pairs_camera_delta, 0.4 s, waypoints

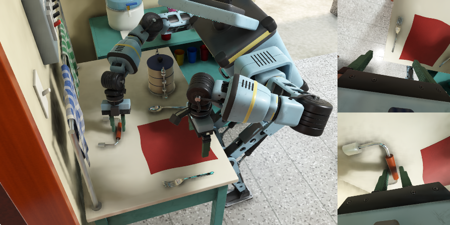R -206 65 1379, 4 90 43, 100 -4 -1, 30. L 94 86 1067, 3 72 69, -28 -66 70, 110. Base. Camera 1145, -3 -72 -69

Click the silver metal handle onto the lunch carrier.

R: position x=+0 y=+8 z=+8 grip=-1
